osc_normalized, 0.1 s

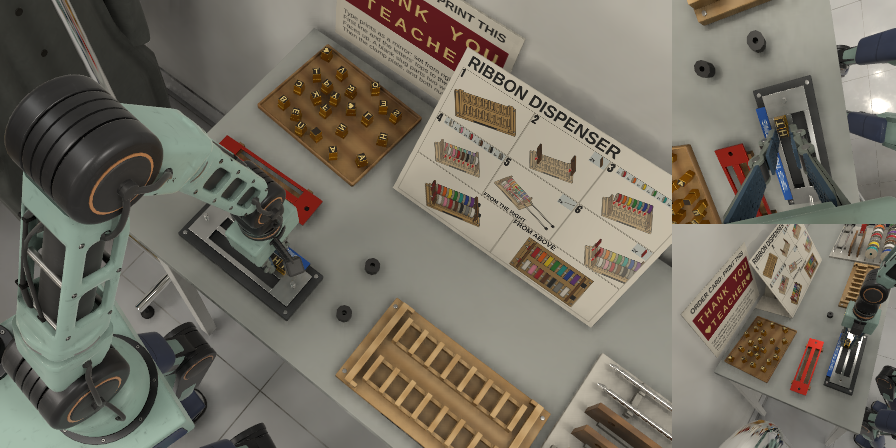R 347 64 51, 7 2 -100, -96 -27 -7, 21. Camera 171 -299 1129, 25 30 -92, 81 -59 3

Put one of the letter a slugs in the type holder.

[-0.002, 0.000, 0.040, 0.000, 0.000, 0.000, 0.58]
